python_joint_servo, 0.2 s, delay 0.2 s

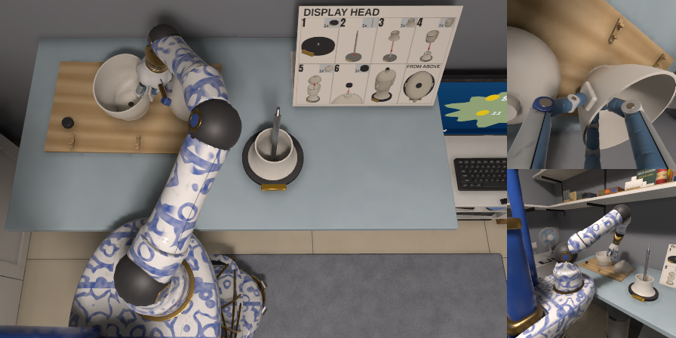R joints 38 55 57 90 -29 52 -63, 594 88 113, 4 35 -93, 12 93 36, 6, tips 0 -17 144, 5 6 140, -6 6 140. Torso joints 573. Base. Camera -27 -206 1213, 33 0 -94, 1 -100 0
arm.servo_j([0.655, 0.959, 0.998, 1.565, -0.499, 0.908, -1.094])
arm.gripper.move(0.006)
arm.move_thumb(0.000, -0.017, 0.144)
arm.move_index(0.005, 0.006, 0.140)
arm.move_middle(-0.006, 0.006, 0.140)
torso.move(0.573)
base.move(0.000, 0.000, 0.000)

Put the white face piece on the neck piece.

arm.servo_j([0.661, 0.959, 1.004, 1.566, -0.494, 0.908, -1.099])
arm.gripper.move(0.000)
arm.move_thumb(0.000, 0.002, 0.135)
arm.move_index(-0.007, -0.005, 0.131)
arm.move_middle(0.007, -0.004, 0.131)
